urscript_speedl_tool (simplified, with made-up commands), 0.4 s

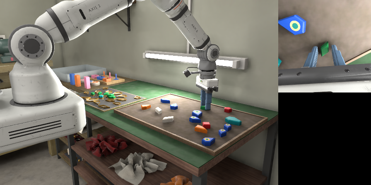R 276 324 930, 0 100 0, -17 0 99, 33. Base. Camera 355, -1 27 96, 100 3 0

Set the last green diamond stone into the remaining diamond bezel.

speedl(in_tool([0.000, 0.000, 0.002, -0.02, -0.01, 0.00]), a=5)
rq_move(233)
set_base([0.000, 0.000, 0.000])
